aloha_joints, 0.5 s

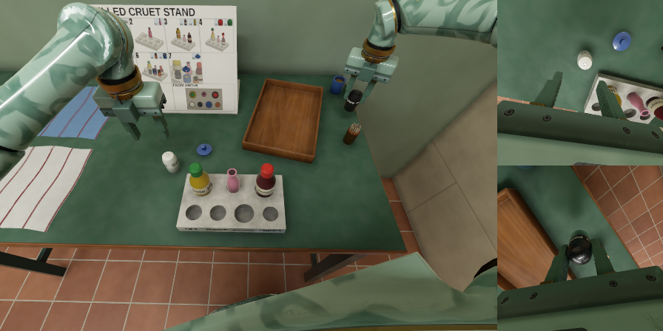R joints 109 49 -124 62 -96 84 -154, 573 -451 912, 0 -1 -100, -67 -74 1, 35. L joints 77 20 -61 86 120 -139 95, 533 109 955, 0 0 -100, -25 -97 0, 56. Torso joints 305. Base. Head -15 56. Camera 148 -19 1328, 54 -14 -83, -26 -97 0
[1.340, 0.355, -1.068, 1.502, 2.095, -2.418, 1.664, 0.50, 1.901, 0.848, -2.168, 1.084, -1.671, 1.466, -2.684, 0.32, 0.305, 0.000, 0.000, 0.000, -0.262, 0.977]

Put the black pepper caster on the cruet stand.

[1.340, 0.355, -1.068, 1.503, 2.095, -2.418, 1.664, 0.50, 2.093, 0.924, -2.179, 1.529, -1.783, 1.535, -2.474, 0.26, 0.305, 0.000, 0.000, 0.000, -0.261, 0.977]
